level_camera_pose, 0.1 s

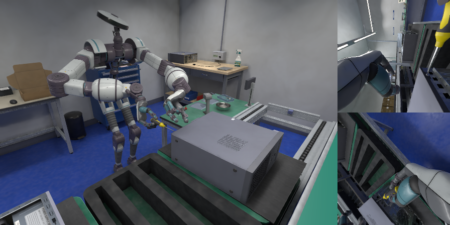R -85 479 944, 75 6 -66, -26 94 -21, 14, tips 21 39 153, 34 73 154, 8 75 154. L 52 388 781, 38 48 -79, 76 32 56, 24, tips 21 -27 153, 22 -89 155, 9 -54 93. Base. Camera 1496, 0 41 91, 100 1 0
R479620486575506434474594479014t500500500i500500500m500500500 L513597445538548421576532556024t500500500i500500500m500500500 B500500500

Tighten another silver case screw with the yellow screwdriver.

R479620486575506434474594479001t502519494i498490496m500492496
